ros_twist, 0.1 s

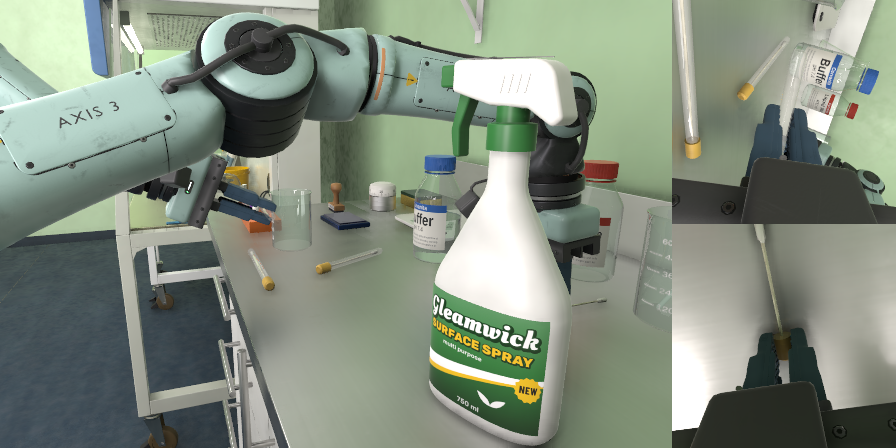R 472 -543 13, 8 -7 -99, -70 -71 0, 13. L 454 -171 94, 64 -65 -41, 29 -29 91, 9. Camera -85 -548 240, 87 43 -25, 44 -90 -1

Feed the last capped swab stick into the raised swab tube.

right_twist: {linear: {x: 0.000, y: 0.053, z: 0.070}, angular: {x: 0.08, y: -0.03, z: 0.18}}
right_gripper: {position: 0.000}
left_twist: {linear: {x: 0.000, y: 0.000, z: 0.000}, angular: {x: 0.00, y: 0.00, z: 0.00}}
left_gripper: {position: 0.000}
